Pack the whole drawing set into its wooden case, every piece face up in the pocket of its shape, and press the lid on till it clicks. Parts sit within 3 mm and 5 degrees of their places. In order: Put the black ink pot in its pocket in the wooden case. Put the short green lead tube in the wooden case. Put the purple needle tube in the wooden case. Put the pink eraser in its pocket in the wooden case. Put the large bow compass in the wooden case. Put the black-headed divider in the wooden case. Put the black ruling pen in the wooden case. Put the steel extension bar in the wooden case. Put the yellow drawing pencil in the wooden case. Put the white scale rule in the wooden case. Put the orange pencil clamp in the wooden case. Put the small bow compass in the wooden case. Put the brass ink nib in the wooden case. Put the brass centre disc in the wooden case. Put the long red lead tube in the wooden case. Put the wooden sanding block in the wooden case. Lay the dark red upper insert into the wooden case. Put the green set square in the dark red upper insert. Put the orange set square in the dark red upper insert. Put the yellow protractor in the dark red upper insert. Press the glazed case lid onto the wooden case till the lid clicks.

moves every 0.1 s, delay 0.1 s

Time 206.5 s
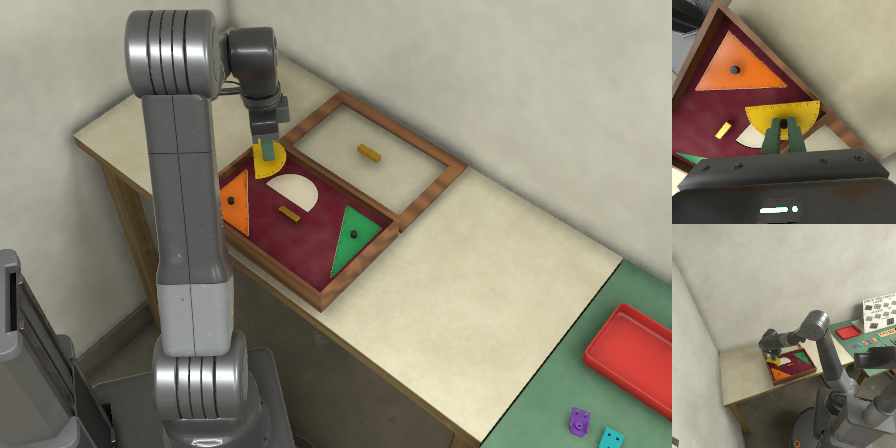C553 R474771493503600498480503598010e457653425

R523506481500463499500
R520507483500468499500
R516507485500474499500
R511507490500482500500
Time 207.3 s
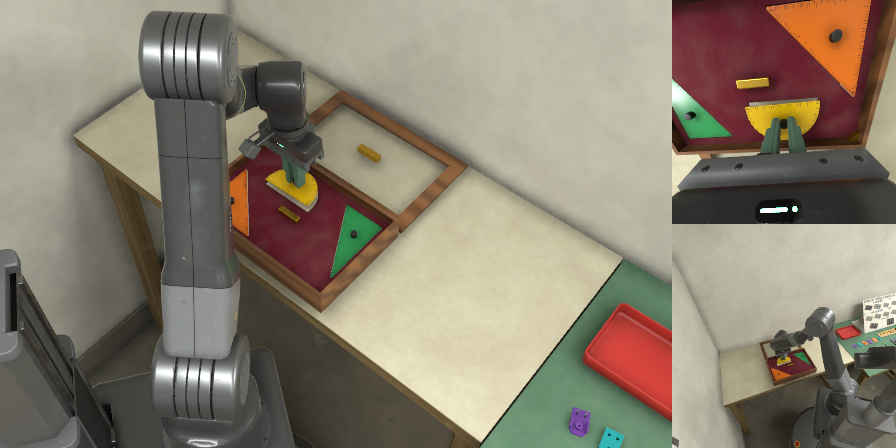C553 R486777483505600500424503565010e462652422

R500502499
hold
hold
R500502500
R500504500
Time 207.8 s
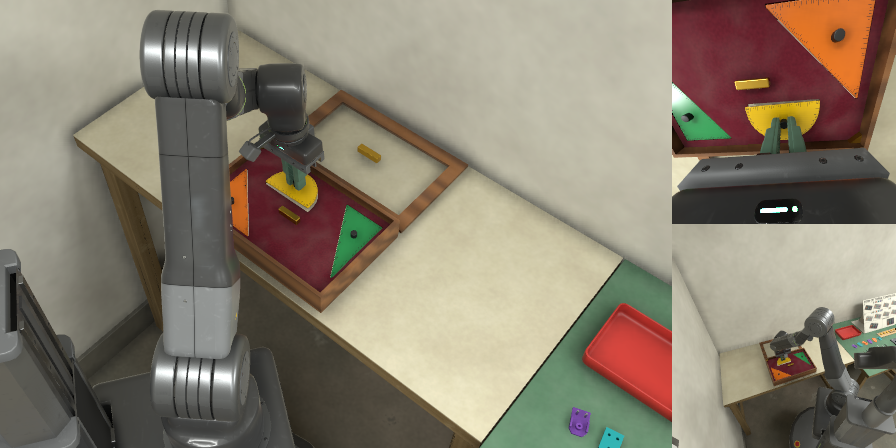C553 R486778483505600500424504565010e462652423

R499503500
R499502500
R499503499500500503500
R500503499500500505500
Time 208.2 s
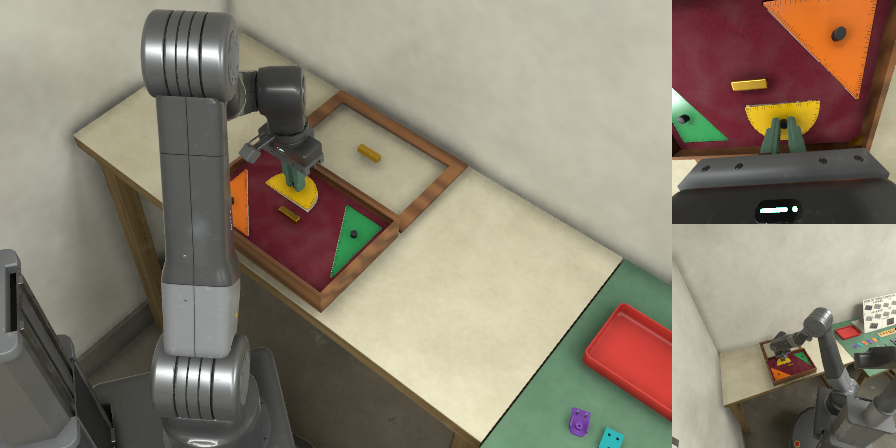C553 R485780483505600500424504565010e462653424

R500502499
R500501499500500501500
hold
hold
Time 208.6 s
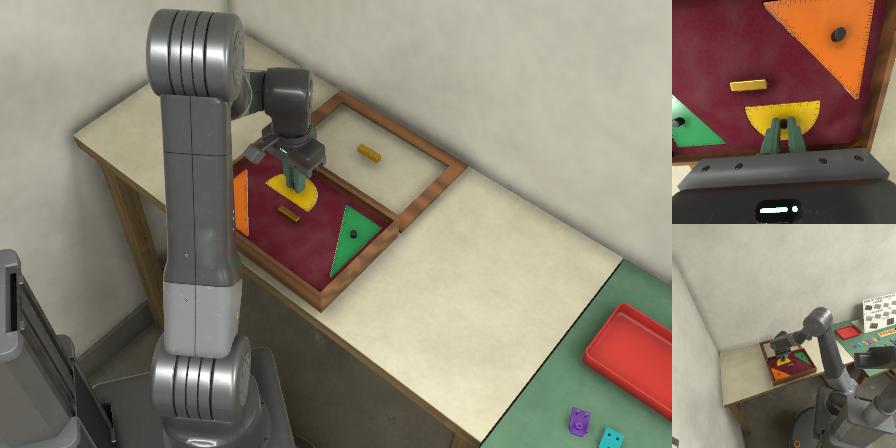C553 R485780483500600500424500565010e463653425

R500500499499500500510
hold
hold
hold
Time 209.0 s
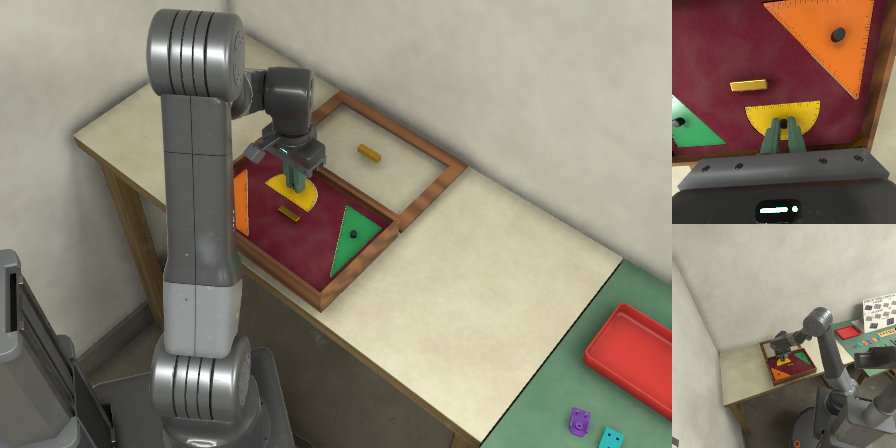C553 R485780483500600500424500565016e463653425

hold
hold
R501494499
R501488500501501500500
R504485502501505500500
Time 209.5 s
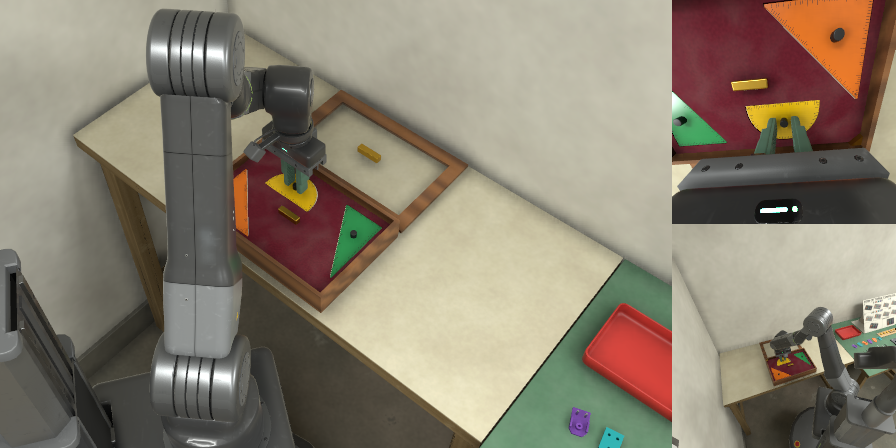C553 R486779483500600500424500565020e463653425

R508484505500511500500
R514487510500518500500
R519491513500524500506
R523496516500529500500
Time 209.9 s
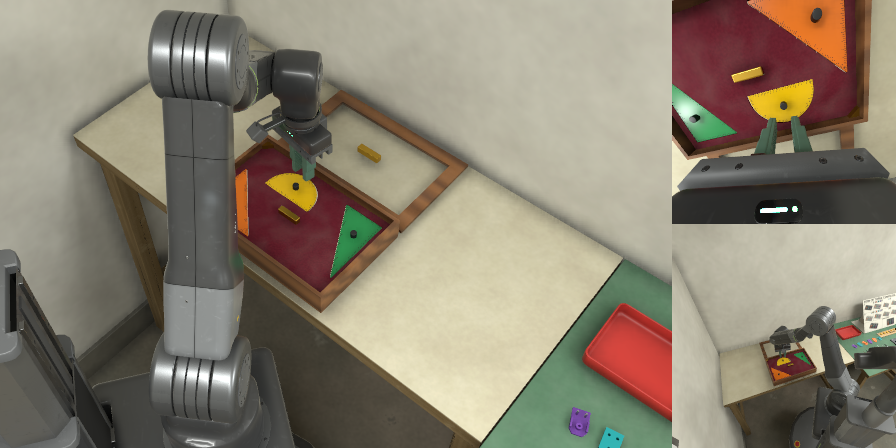C553 R490773487500600500440500580020e465652422

R526498518500533499500
R526501519500534499500
R526503518500533500500
R526505518500533500500
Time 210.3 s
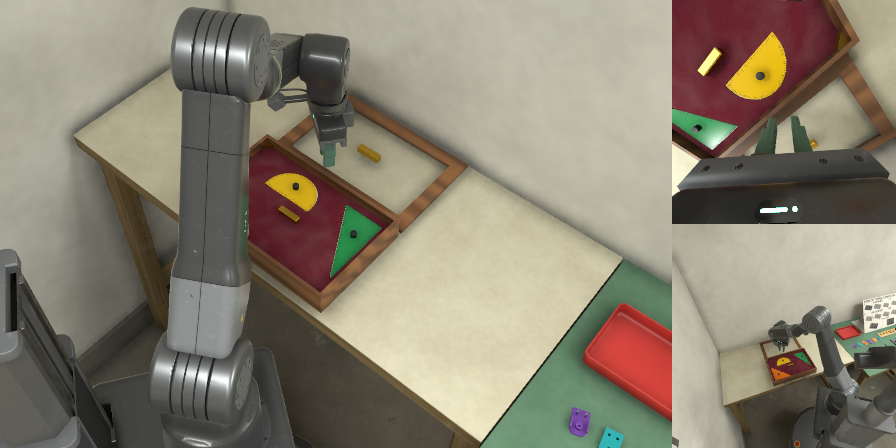C553 R501773495500600500485500599020e470656428

R526506518500534500500
R525507518500534499500
R524507517500532499500
R521507515501528499500
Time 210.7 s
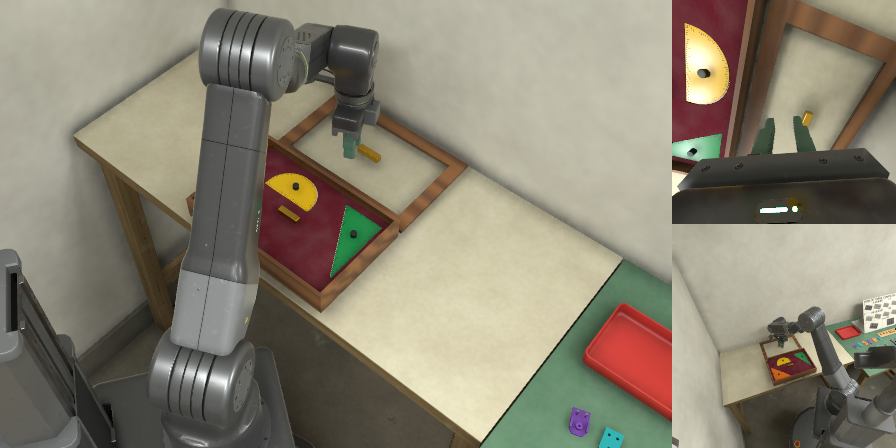C553 R513776503500600499536501593026e476663436

R518506512501523500500
R512505508500516500500
R507505505500510500500
R502503502
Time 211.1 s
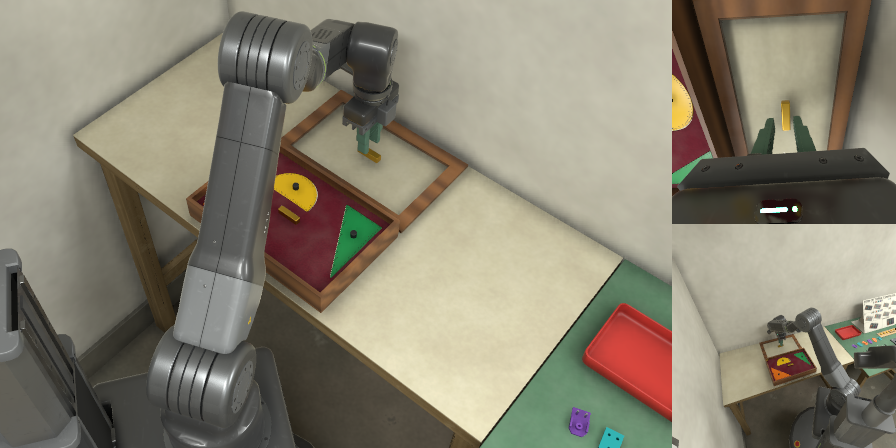C553 R520779508499600499563501578026e481668442

R500501500
hold
hold
hold
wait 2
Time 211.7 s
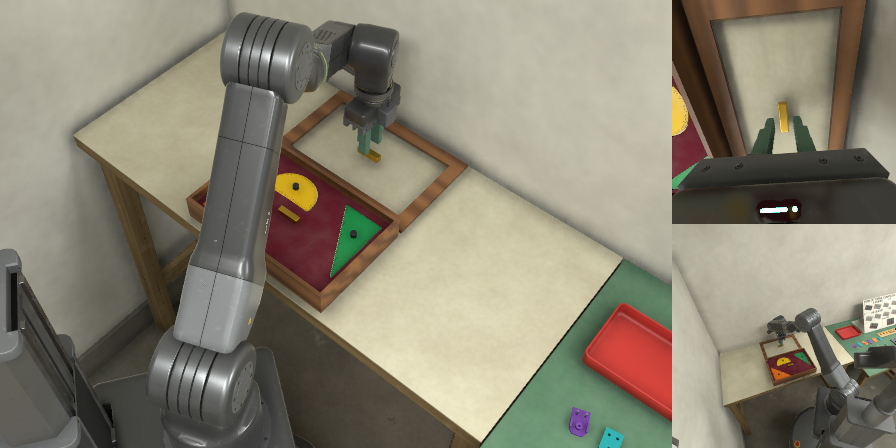C553 R520780509500600500565501576026e481669442

R499499499
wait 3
R499506498
R499514498
R500515499
R500510499
